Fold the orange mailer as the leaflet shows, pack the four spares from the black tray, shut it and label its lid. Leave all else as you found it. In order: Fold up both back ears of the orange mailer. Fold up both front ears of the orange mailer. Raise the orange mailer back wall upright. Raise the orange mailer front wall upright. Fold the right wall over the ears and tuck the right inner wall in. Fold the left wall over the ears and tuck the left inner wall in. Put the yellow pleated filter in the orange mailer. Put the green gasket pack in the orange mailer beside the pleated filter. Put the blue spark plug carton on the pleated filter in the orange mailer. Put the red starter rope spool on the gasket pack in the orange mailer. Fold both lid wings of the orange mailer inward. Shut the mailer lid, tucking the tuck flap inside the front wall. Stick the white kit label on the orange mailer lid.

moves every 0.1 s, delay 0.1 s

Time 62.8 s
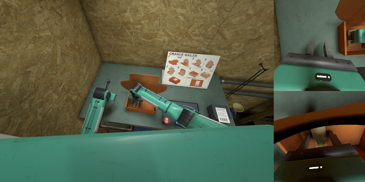C558 R500712354500600500599500486068e569640294 L454682356507588547592512464031e429654242 E497558

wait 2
R501485499
R501470499
R500457500
R502451499
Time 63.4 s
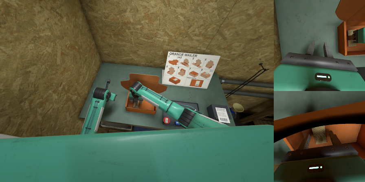C558 R500705354500600500599500486068e571639294 L454682356507588547592512464031e429654242 E497558

R512453497499497500500e518491509
R526462494499494500500
R543479491500489500500
R556495488500486500500
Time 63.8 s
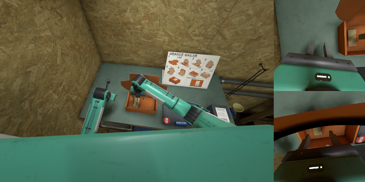C558 R505686353500600500600500490068e580636296 L454683356507588547592512464031e430654242 E497558

R562502487499484500500
R562503487499484500500
R561503487500485500500
R561503487500485500500e553479481
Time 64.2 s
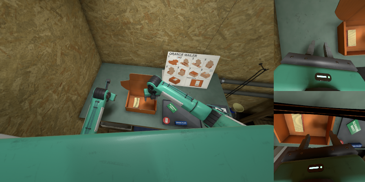C558 R530686348500600500599500513068e602633289 L453682356507588547592512464031e429654242 E497558

R561503489499484500500
R561505492499484500500
R554512497500485500500
R545519502500486500500
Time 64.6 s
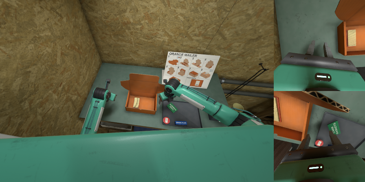C558 R557688344499600500593501536068e624623280 L453682356507588547592512464031e429654242 E497558

R532524501500488499500
R521525499500491499500
R512520497500494500500
R507513497500496500500
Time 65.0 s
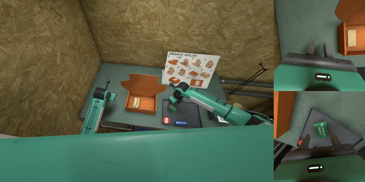C558 R572698344500600500585500552068e631619276 L453682356507588547592512464031e429654242 E497558

R504506498
R501502499501499500500
R500500499
hold
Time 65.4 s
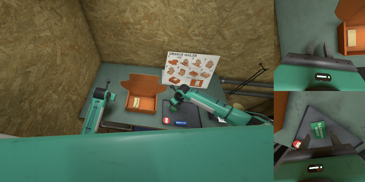C558 R575702344500600500583500556068e631619275 L453682356507588547592512464031e429654242 E497558

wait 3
R498499499
hold
R498498499
hold
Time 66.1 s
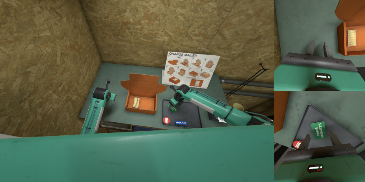C558 R574702344500600500583500556068e631619275 L453682356507588547592512464031e429654242 E497558

hold
hold
R499507498
R500514498500499500500
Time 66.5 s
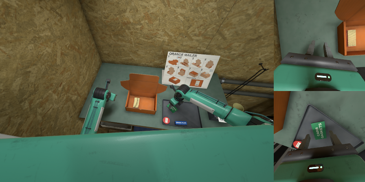C558 R574702344500600500583500556068e631619275 L453682356507588547592512464031e429654242 E497558

R499517498
R499516499
R499513499
R499508499500500499495
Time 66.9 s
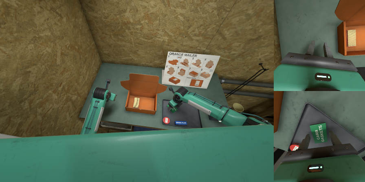C558 R574710344500600500583500556068e629621275 L453682356507588547592512464031e429654242 E497558

R499504498
R500501499500500500495
R500500499
R500499499500500500495
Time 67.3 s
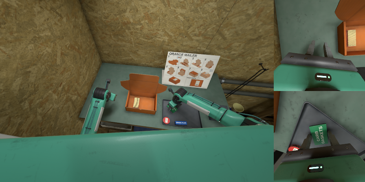C558 R574712344500600500582500557059e627623275 L453682356507588547592512464031e429654242 E497558

R499499499
R499499499500500500495
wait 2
R499488499500500500505
R498474499500501500500
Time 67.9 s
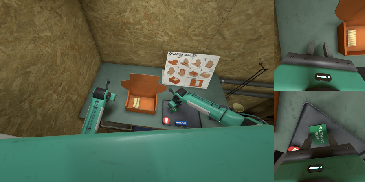C558 R574712344500600500583500557053e627623275 L453682356507588547592512464031e429654242 E497558

R493457501500508500500
R485448501500515500500
R469454499500519499500e494500511
R453468498500522499500
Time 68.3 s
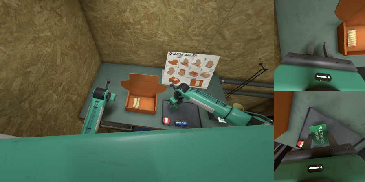C558 R571695344500600500588500547053e631619275 L453682356507588547592512464031e429654242 E497558

R444484501500522500500
R441495505500520500500
R442500509500518500500
R444500511501518500500
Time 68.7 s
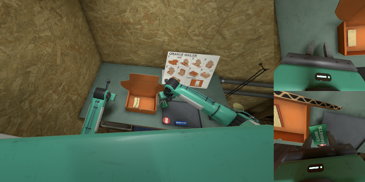C558 R550687345500600500599500517053e618627282 L453682356507588547592512464031e429654242 E497558

R450499510501516500500
R457499508500513500500
R469499506500510500500
R480499504501507500500
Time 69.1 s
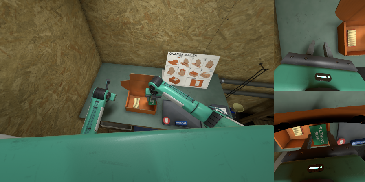C558 R528687350500600499600500492053e598635289 L453682356507588547592512464031e429654242 E497558

R489500502
R495500500500501500500
R498499499
hold
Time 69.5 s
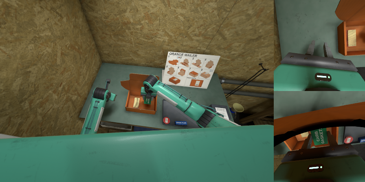C558 R522688351500600500599500486053e592636291 L453682356507588547592512464031e429654242 E497558

hold
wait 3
R501500499
hold
R501499498
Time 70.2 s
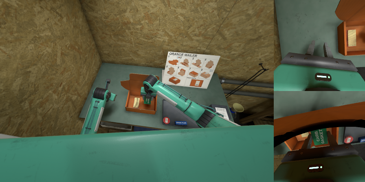C558 R522688351500600500599500486053e592636291 L453682356507588547592512464031e429654242 E497558

hold
R500499499
R500501499
R500510499
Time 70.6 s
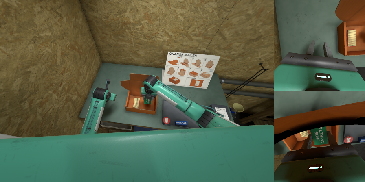C558 R522688351500600500599500486053e592636291 L453682356507588547592512464031e429654242 E497558

R500522499e498502499
R500532499
R500538499
R500538498
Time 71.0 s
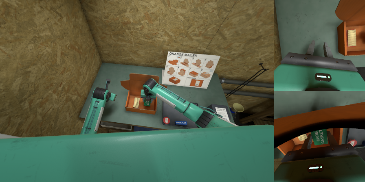C558 R522699351500600499599500486053e591637290 L453682356507588547592512464031e429654242 E497558

R500532498
R500522498
R500512499501500500515
hold
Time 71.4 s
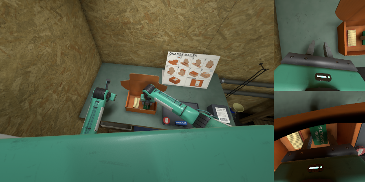C558 R522711351500600500599500486053e588640287 L453682356507588547592512464031e429654242 E497558

hold
hold
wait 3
R500486499
R500471499
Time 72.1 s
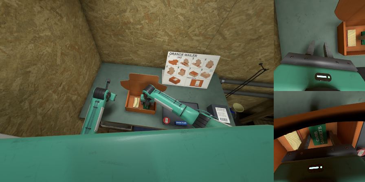C558 R522712351500600500599500486068e588640287 L453682356507588547592512464031e429654242 E497558

R500457500
R502451499500501500497e512490509
R509453493499506500500
R520460486499512500495
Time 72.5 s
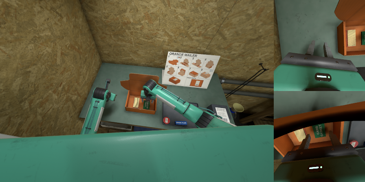C558 R522695351500600501599500485065e592637289 L453682356507588547592512464031e429654242 E497558

R535478477500521500500
R547495470500528500495
R552503466500531500500
R552504466500532500495
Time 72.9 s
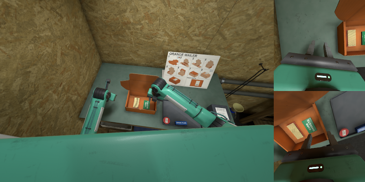C558 R536685342500600500591500458055e604637279 L454683356507588547592512464031e429654242 E497558

R552504467500532499500
R551503467499532499495e533491454
R550503467500531500500
R550504468500531500495
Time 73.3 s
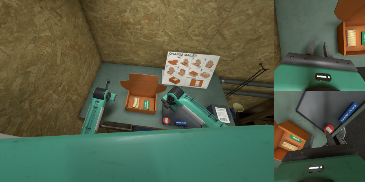C558 R558687328500600500560500420045e619635258 L453682356507588547592512464031e429654242 E497558

R546511470500531499500
R540519474500530499497
R529525480500525499500
R519525487500519499500
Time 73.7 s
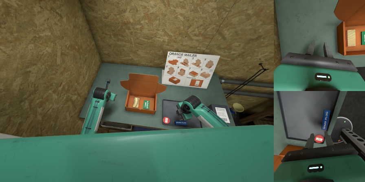C558 R578692316499600500518500402037e628630237 L453682356507588547592512464031e429654242 E497558

R510520492500513499500
R506513494500508500500
R503506497500504500500
R501503498500502500500
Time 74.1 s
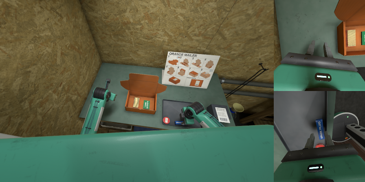C558 R585701312500600500496500400037e626631229 L453682356507588547592512464031e429654242 E497558

hold
hold
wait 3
R498499499
hold
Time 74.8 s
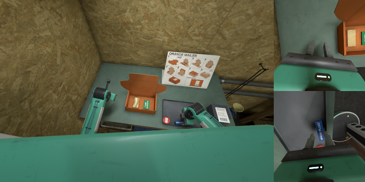C558 R585702312500600500494500400037e626631229 L453682356507588547592512464031e429654242 E497558

hold
hold
R499502497
R499507495500499499500
R499510496
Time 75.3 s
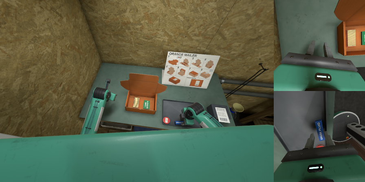C558 R585702311500600500494500400037e625631229 L453682356507588547592512464031e429654242 E497558

R499511498e499501502
R499509499
R500506500
R499503499
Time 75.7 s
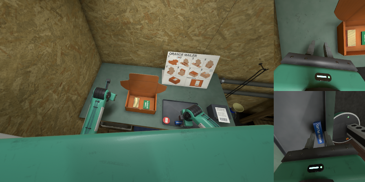C558 R585707311500600500495500400037e625632229 L453682356507588547592512464031e429654242 E497558

hold
hold
R500499499500500500495
hold
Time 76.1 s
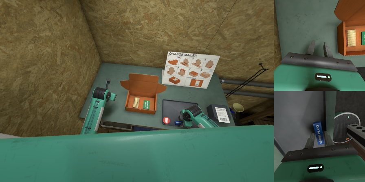C558 R585708311500600500495500400037e624632229 L453682356507588547592512464031e429654242 E497558

R499500499500500500495
R499500499
R499499499500500500495
hold
